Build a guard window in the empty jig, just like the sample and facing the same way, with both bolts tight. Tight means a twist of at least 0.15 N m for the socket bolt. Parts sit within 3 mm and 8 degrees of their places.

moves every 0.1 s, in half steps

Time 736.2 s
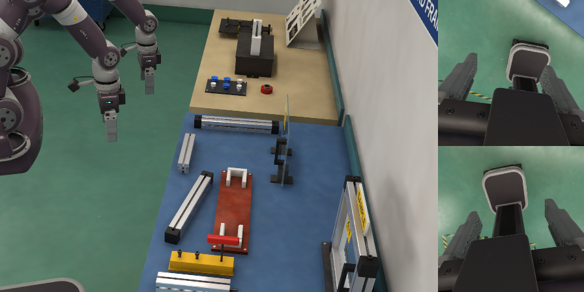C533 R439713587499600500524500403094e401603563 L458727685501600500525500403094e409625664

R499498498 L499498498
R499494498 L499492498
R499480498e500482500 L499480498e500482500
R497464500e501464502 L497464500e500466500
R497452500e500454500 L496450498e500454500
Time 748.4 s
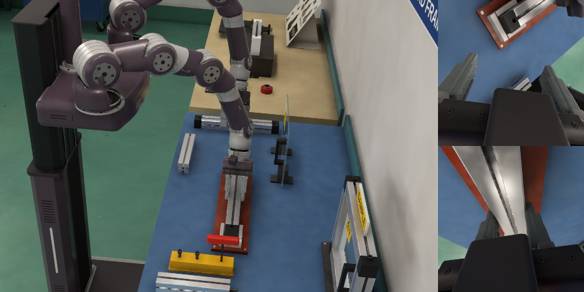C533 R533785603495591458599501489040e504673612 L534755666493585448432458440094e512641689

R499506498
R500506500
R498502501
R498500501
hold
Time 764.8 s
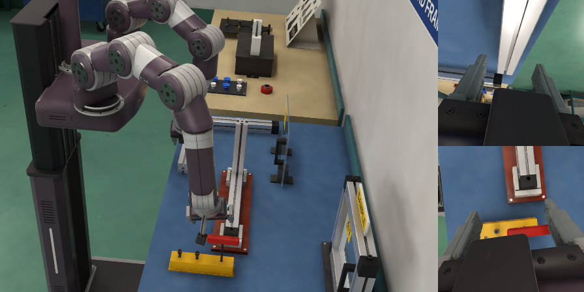C533 R513757549513580558599488494094e491644527 L494780676506585553401500511068e505663635

L503550534
L500546518
L499534511
L499522508
hold
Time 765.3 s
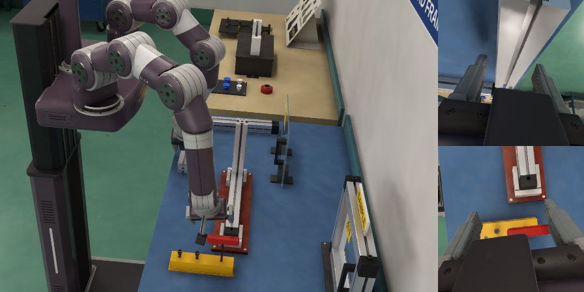C533 R513757548513580558599488494094e491644527 L495789680506585553401500511068e507674641

L500504503
L498500501
L498500501500500500460
L498498501500500500460
L498498501499500498460
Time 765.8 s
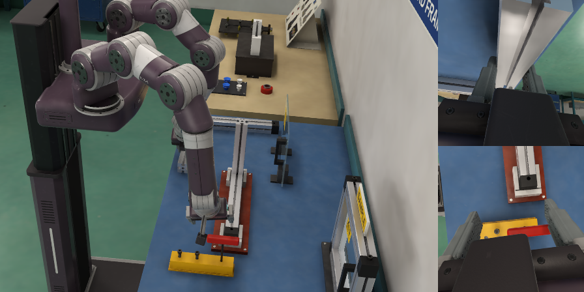C533 R513757548513580558599488494094e491644527 L495790680506585553401500511039e507674641

L497498503499500498490
L498500501500500500490
L498500501500500500490
hold
hold
hold
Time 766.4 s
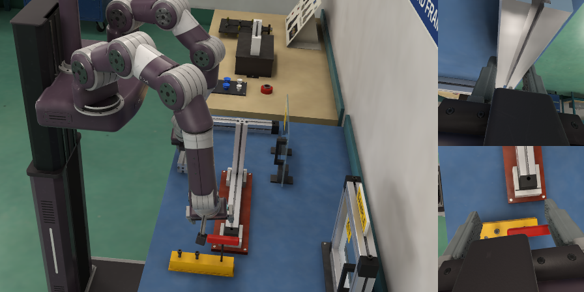C533 R513757548513580558599488494094e491644527 L495790680506585553401501511040e507674641

hold
L498468501497498500500
L497438497493498498500
L494432481478496493500
L490446464465492490500
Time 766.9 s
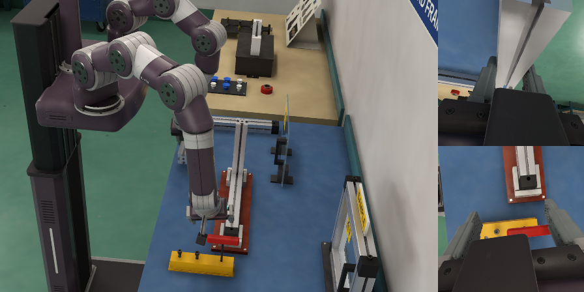C533 R513757548513580558599488494094e491644527 L494779677509590542401506508040e507663643

Re498500501 L486454444460492490500e467426526
L485460424457494490500
L489466407458496491500
L495470396459498493500
L506470393462500493500
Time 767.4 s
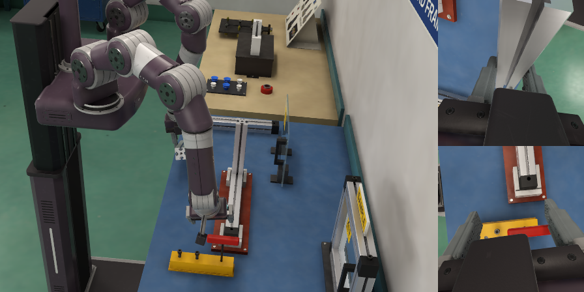C533 R513757548513580558599488494094e490644528 L492770654516598507401516500040e496646643

L513470392464502494500
L521470392466502497500
L527470393467504499500
L531470395469506498500
L537470395469506498500
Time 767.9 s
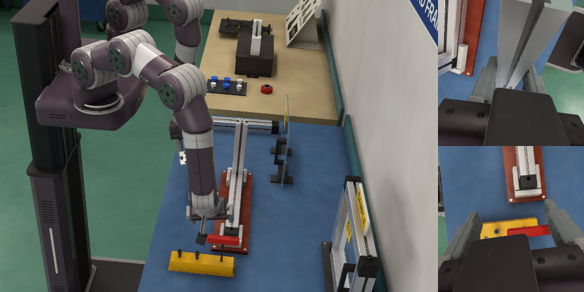C533 R513757548513580558599488494094e491644528 L498763625518596479402518498040e489638637

L539468398470506499500
L546468400469506500500
L549468403470508502500
L551468403470508502500
L556466405469508503500
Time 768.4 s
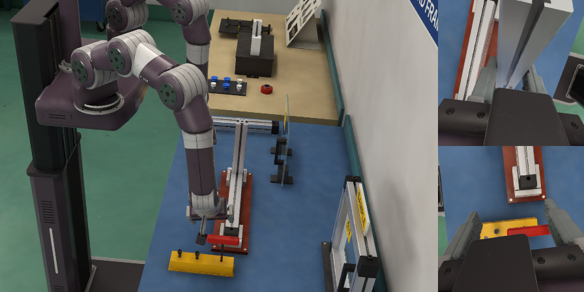C533 R513757548513580558599488494094e491644528 L510755599514588454401516500040e492636633

L557468407468508506500
L560470410467510507500
L561472411464510507500
L565478416459510511500
L560486422456512514500
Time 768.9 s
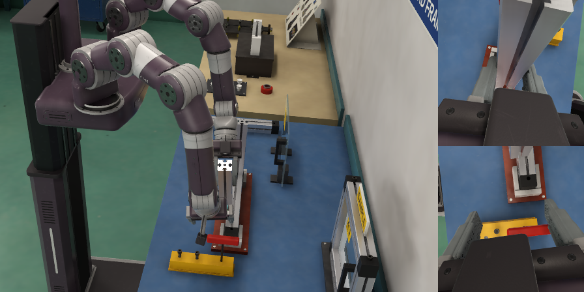C533 R513757548513580558599488494094e490644528 L526750575500570428400507506040e503644631

L544500447459510514500
L525510471465508511500
L509508489477504507500
hold
hold
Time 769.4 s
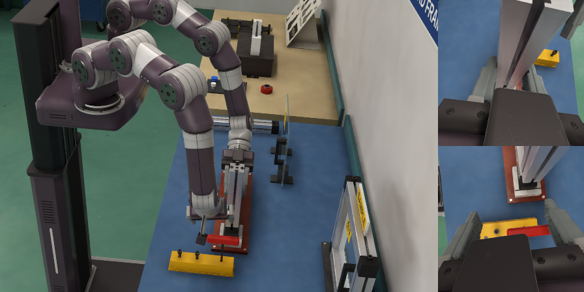C533 R513757548513580558599488494094e490644528 L531752569492554416401501510040e509659634

hold
hold
L498498501
L500500503
L500504503
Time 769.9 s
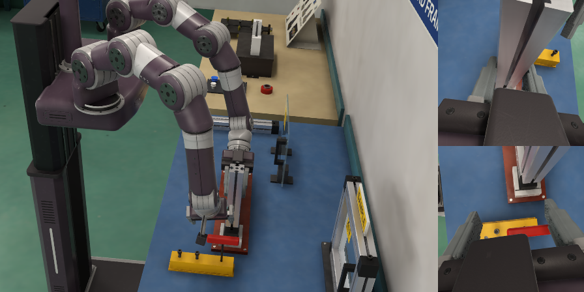C533 R513757548513580558599488494094e490644528 L531753569492554416401501510040e509660634

L498506501
L497506503
L497508503
L497510503
L497508503
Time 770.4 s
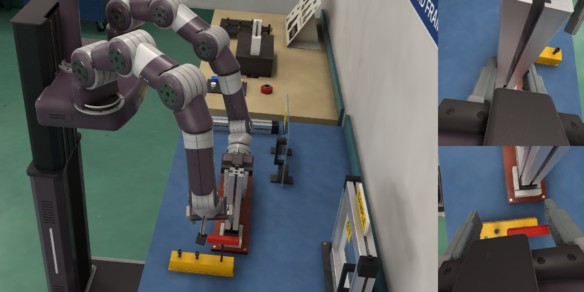C533 R513757548513580558599488494094e490644528 L531756569492554416401501510040e509663634

L498506504
L498506504
L498506501
L498508501
L497508503
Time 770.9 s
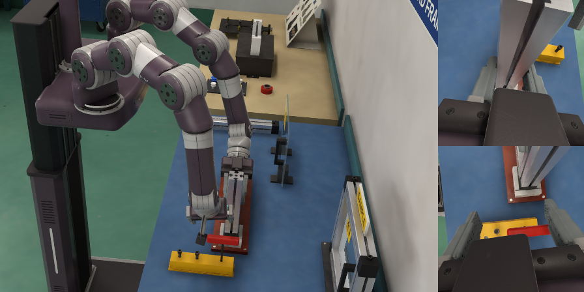C533 R513757548513580558599488494094e490644528 L531759569492554416401501510040e509666634

L498506504
hold
L497502503
L497502503500500500500
hold
L498496501
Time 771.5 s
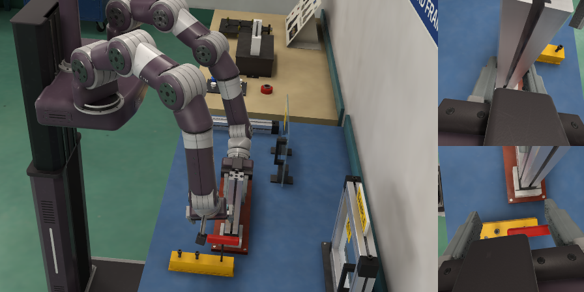C533 R513757548513580558599488494094e490644528 L531759569492553415401501510040e509668634

hold
hold
hold
L497498503499500498532
hold
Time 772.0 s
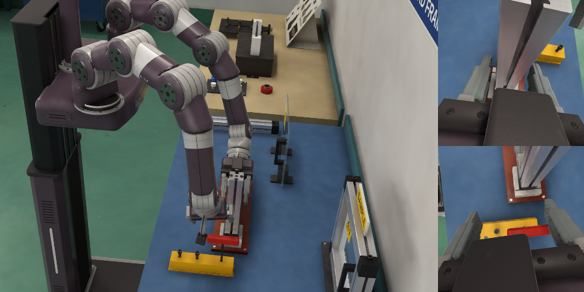C533 R513757548513580558599488494094e490644528 L531759569492553416401501510069e509667634

hold
hold
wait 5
L498498504
hold
hold
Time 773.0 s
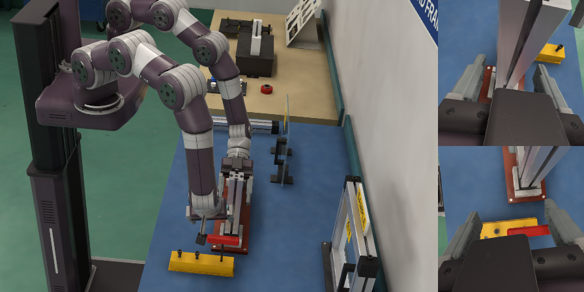C533 R513757548513580558599488494094e490644528 L531759569492553415401501510072e509667634

R505476509499504498500 L500474521
R515452514497508497500 L502452543502500499522
R517440517495508497500 L510442555511498485500
R517440520 L514442556522496473500
R516440518499504498500 L520440557531494463500
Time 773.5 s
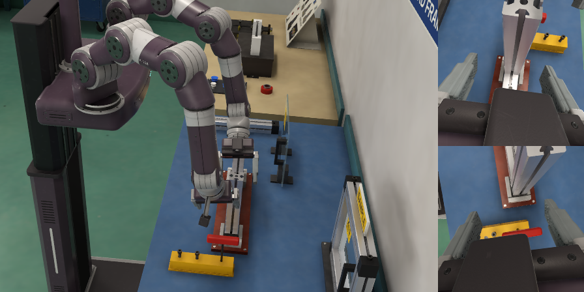C533 R517746551517582555598486490094e490632532 L533749580499560420401510509094e509651638

R514442517499504498500 L527442559539494459500
R516442515499504498500 L537438568544494459500
R517440517499504498500 L545434577547492463500
R517440520499504498500 L550434586549492468500
R515440521499504498500 L552436592549490474500
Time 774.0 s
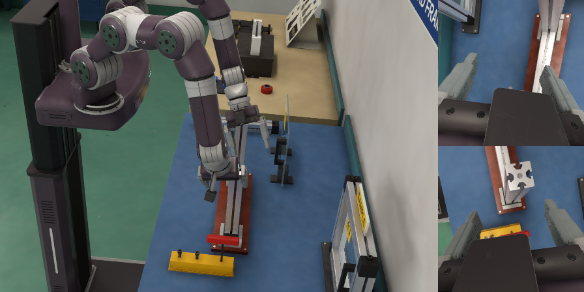C533 R522730556521583552598485486094e488618539 L545731600531582452410541513094e499624642

R514442520497504497500 L555440595547490478500
R516442518497506497500 L556444597547488484500
R514446517499506498500 L556452599545486491500
R513452515499506498500 L557456604541484496500
R510458512497508497500 L560466607540482500500
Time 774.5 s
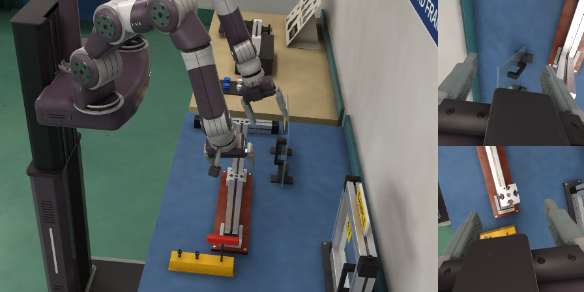C533 R526716560525584549596482480094e484607547 L560718626542590490412544520094e497611647

R509466511497508497500 L558474608536482506500
R504480507 L554482609532482512500
R500492506499502498500 L550492610526482518500
L547506607517482523500
L545520601509482529500
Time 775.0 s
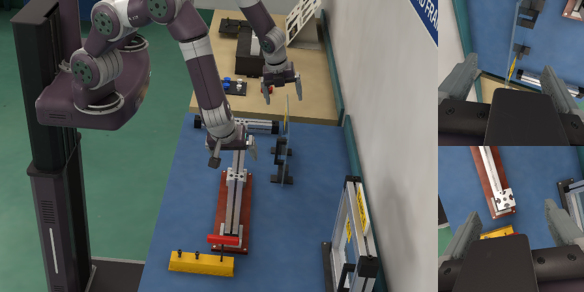C533 R527713561528584546595480477094e482603550 L574717654527595516404525513094e508613655

L540540592499488533500
R498498501 L532556581486494533500
L520564554475500526500
L509562529472506519500
L502540511481506508500
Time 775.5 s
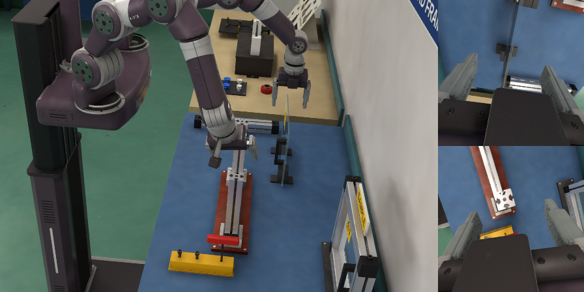C533 R528713561528584546595480477094e481603550 L580732669501600501401501511094e521635669

hold
hold
hold
L499498498
hold
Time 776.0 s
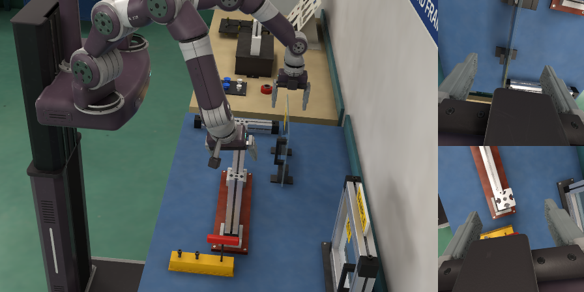C533 R527713560528584546595480477094e482603550 L580733668502600499401502511094e521637670

hold
R498498504 L500500500
hold
L497498500
hold
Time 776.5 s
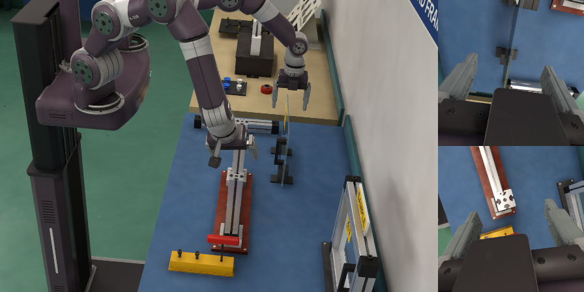C533 R527713561528584546595480477094e482603550 L581733668502600499401502511094e522638670

hold
L500526503500500500460
L501552504502498499460
L500562503502498499468
L498556501
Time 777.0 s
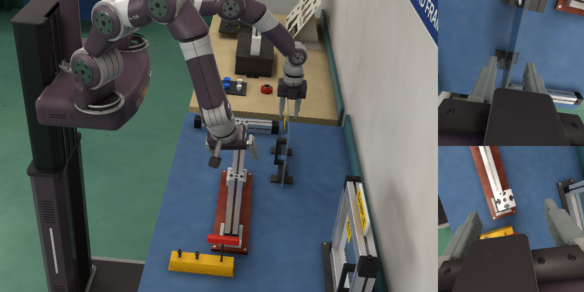C533 R528713561528584546595480477094e482603550 L581743669502600500401502510040e523645670

L497554500
L497548500
L497534500
L497520503
L497508503
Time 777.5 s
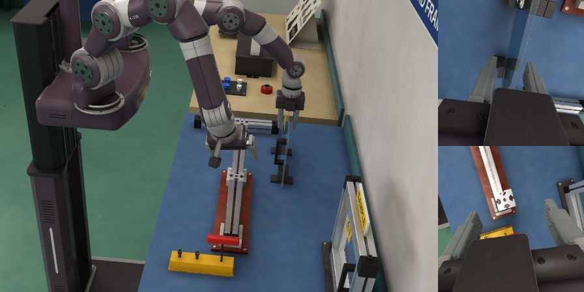C533 R527713561528584546595480477094e482603550 L581753669502600500401502510040e524655670

hold
hold
L499498498499500498460
hold
hold
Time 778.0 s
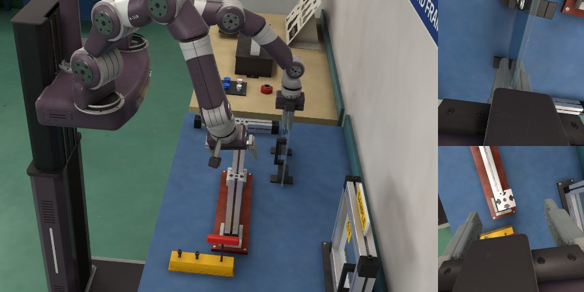C533 R527713561528584546595480477094e482603550 L581753668503600500401503510009e524655670

hold
L498498501500500500500
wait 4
L497496503
hold
hold
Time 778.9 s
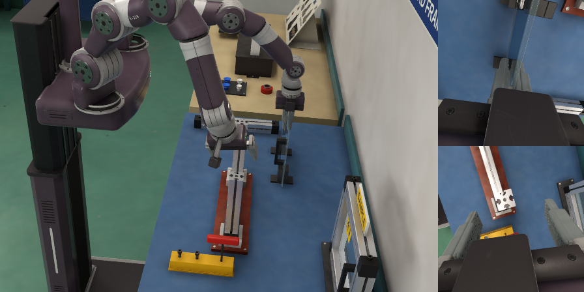C533 R527713561528584546595481477094e482603550 L581753669502600500401503510009e524655670

L496496501
hold
hold
L497470500
L497440500
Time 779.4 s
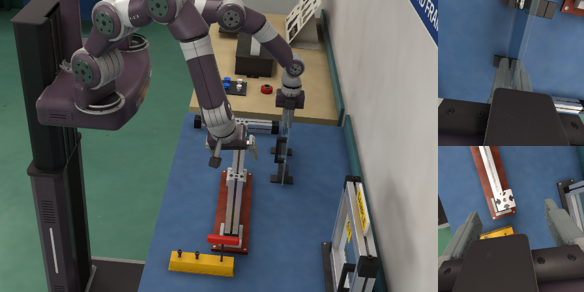C533 R528713561528584546595481477094e482603550 L581750669503600500401503510009e524653670

L497414500
L495402497502496499500
L486398480503492497500
L476402463502488496500
L463412447502490496500
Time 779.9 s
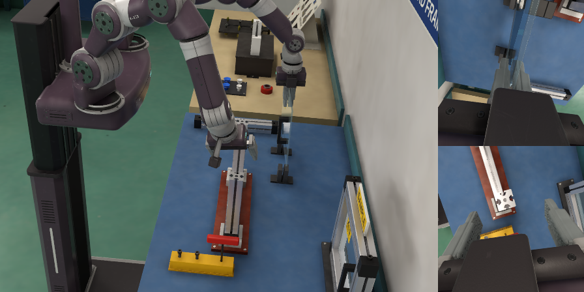C533 R527713561528584546595481477094e482603550 L578726663506600501400505504009e519631667

L457420437503496497500
L451428431502500499500
L450432429500502497500
L449436428499504498500
L448438426500504500500
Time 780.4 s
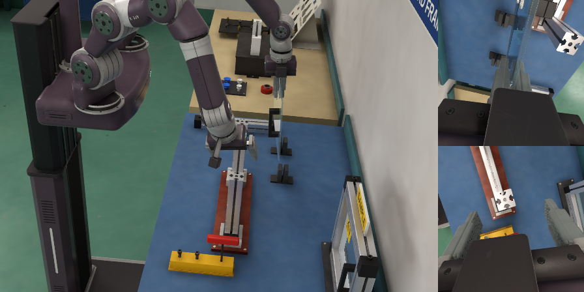C533 R527713561528584546595481477094e482603550 L566709645508600502400508505009e508612657

L445440426498506501500
L445442426498508501500
L443444425498508501500
L442446423498508501500
L439448423498508501500
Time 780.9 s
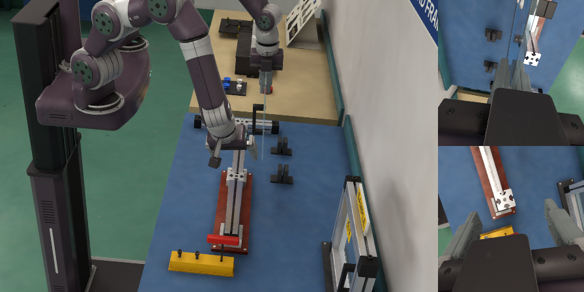C533 R527713561528584546595481477094e482603550 L551695625507600501401507511009e496600649

L439452423498508501500
L438458421498506504500
L438466421497504505500
L446488433498498507500
L457508450498492507500
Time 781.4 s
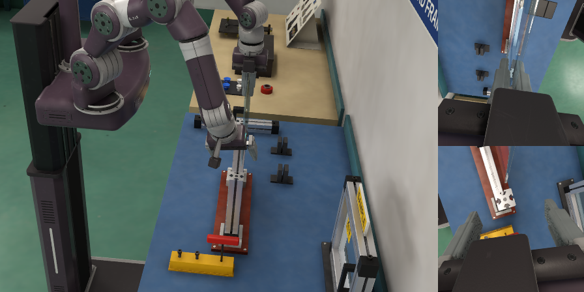C533 R527713561528584546595480477094e482603550 L536689605503600500401503513009e486596641

L474510472
L489502493500498503500
hold
R497498503
hold
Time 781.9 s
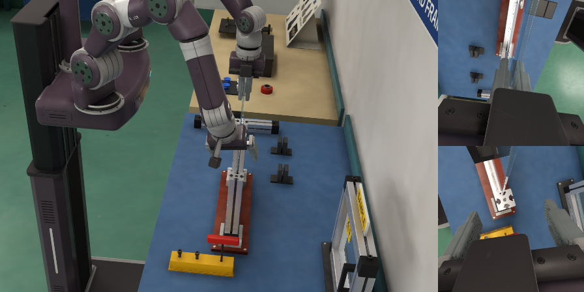C533 R528713561528584546595480477094e482603550 L534690603501600500401501511009e486597639

hold
L498498501
L498504501
L498508504497498500500
L498508504
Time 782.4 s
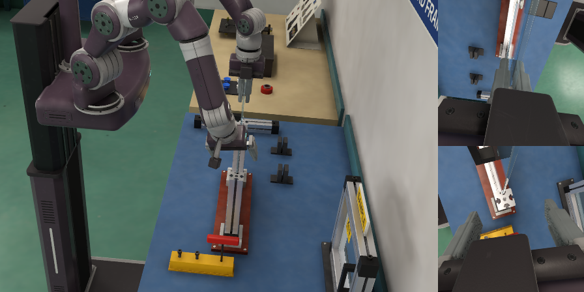C533 R527713561528584547595481477094e482603550 L535692603501600499401501510009e487598639

L497506503
L496506501
L497508503
L497508503
L497508503
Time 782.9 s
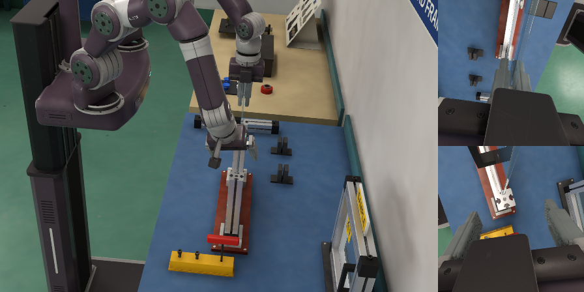C533 R527713561528584546595481477094e482603550 L534695603501600499401501510009e488599638

hold
hold
hold
L497526503
L497556503
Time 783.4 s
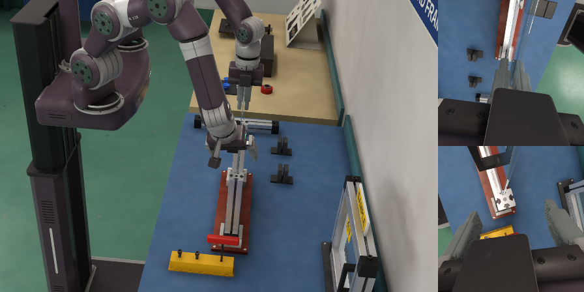C533 R527713561528584546595480477094e482603550 L534700603501600499401501510009e489600637

L498572504
L498570504
L497568503
L497566503
L497568503
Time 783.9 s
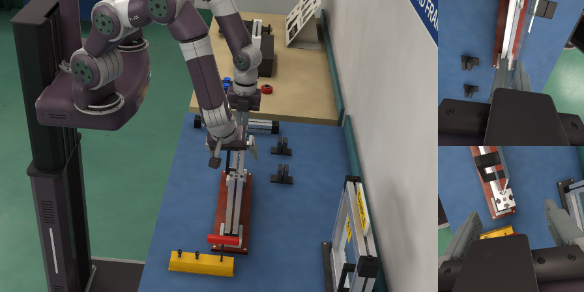C533 R527713561528584546595480477094e482603550 L535720603501600499401501510009e495611632

L497570503
L497570503
L497568503
L497564503
L497558503500500500500
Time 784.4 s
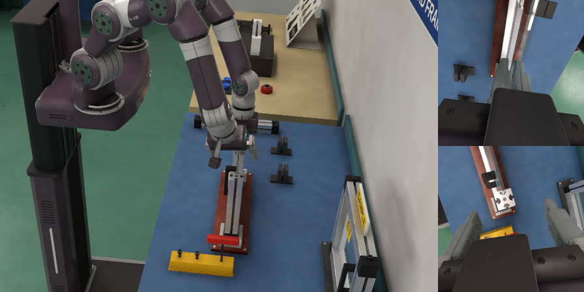C533 R527713561528584546595480477094e482603550 L535737602501600499401501510009e501624628

L497542503
L497524503
L497514503
L498512504
L497506503
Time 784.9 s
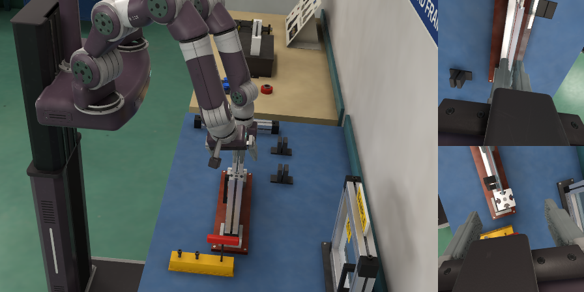C533 R527713561528584546595480477094e482603550 L535745603501600499401501511009e503630627

L497502503
hold
hold
L498496501
hold
hold
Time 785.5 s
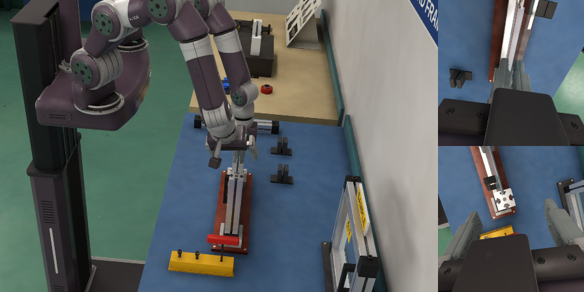C533 R528713561528584547595481477094e482603550 L535745602501600499401501510009e503630627

hold
hold
L498498504500500500535
hold
hold
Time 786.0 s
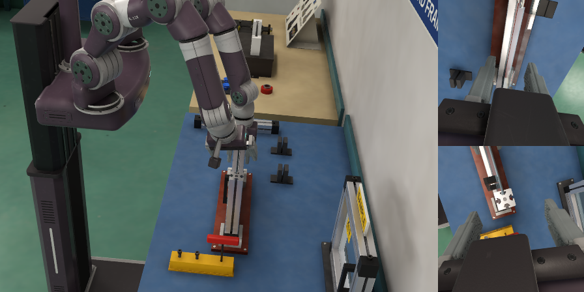C533 R527713561528584546595480477094e482603550 L535745603501600499401501511044e503630627

hold
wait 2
L497474503
L497444503500500500540
L498416507501496502540
L500406518503492503540
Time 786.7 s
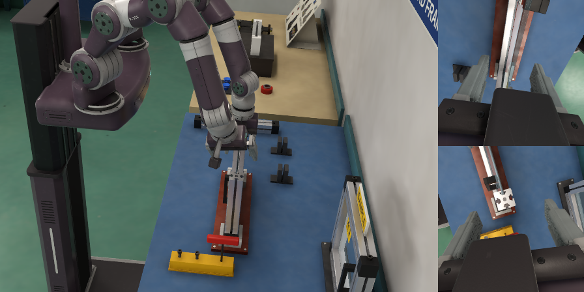C533 R527713561528584547595481477094e482603550 L535735603501600499400501509078e500622629

L504424554505480506516
L509456590508468509500
L514482612508464509500
L515496616507462508500
L515506616504462505500
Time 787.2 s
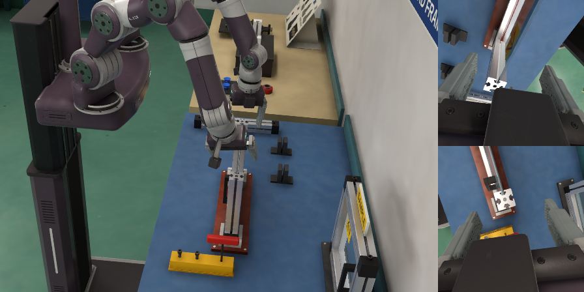C533 R528713561528584547595481477094e482603550 L538724625494600503402495483094e502613642

L514512615505460503500
L514516615505460503500
L517520615504460502500
L518524613503462500500
L517526612503462500500
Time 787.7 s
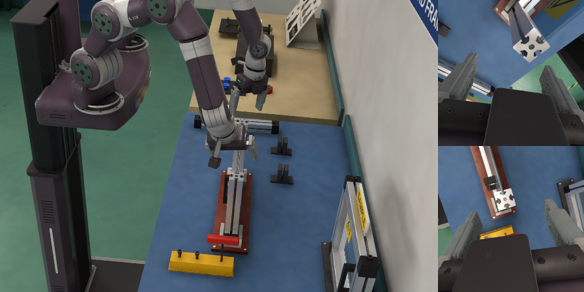C533 R527713561528584547595480477094e482603550 L542729654490599502414493450094e509615660

L518528611503462500500
L520532609503462500500
L519534608503462500500
L519536608502464499500
L519540608503464497500
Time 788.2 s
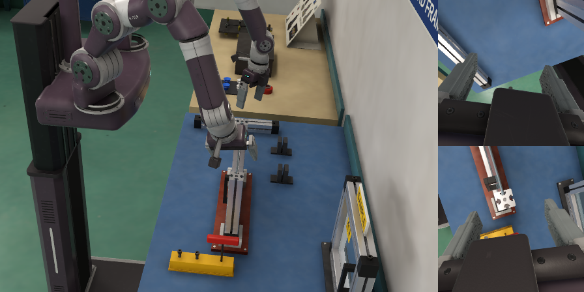C533 R527713561528584546595480477094e482603550 L548738683489599499436492423094e515624679

L517542606503464497500
L517546603503466497500
L517548603503468495500
L516552602503468495500
L515556600505466493500
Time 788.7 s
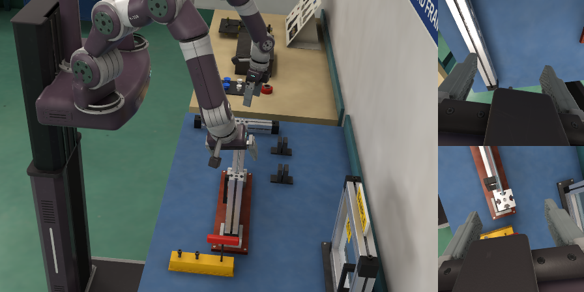C533 R527713561528584546595480477094e482603550 L553751710491600497462494408094e516640697

L511564596505466493500
L504568588505468490500
L492570570507470489500
L480566551507472489500
L484540527505482493500
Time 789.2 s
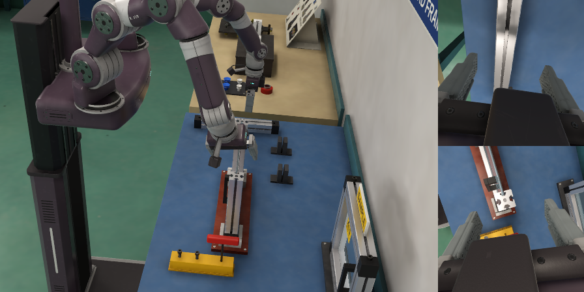C533 R527713561528584546595480477094e482603550 L553768730498600499490499401094e513659709

L492514509
hold
hold
hold
hold
hold
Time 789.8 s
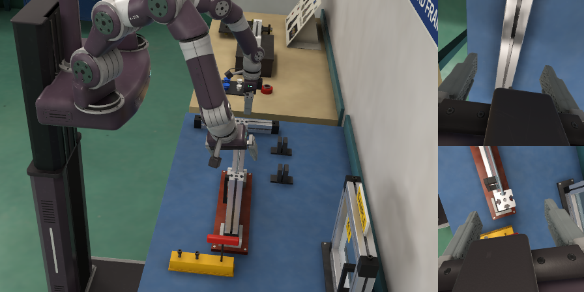C533 R527713561528584546595480477094e482603550 L552770732500600500492500400094e513660709

L497498497
hold
hold
hold
L476522502500498497474
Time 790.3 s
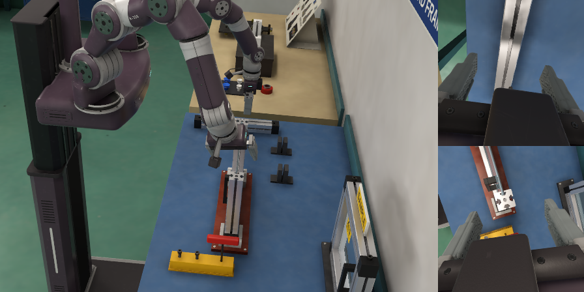C533 R527713561528584546595480477094e482603550 L552771731500600500492500400088e513660709

L454548505
L451562505
L463562506
L480558504502500499500
L492552499
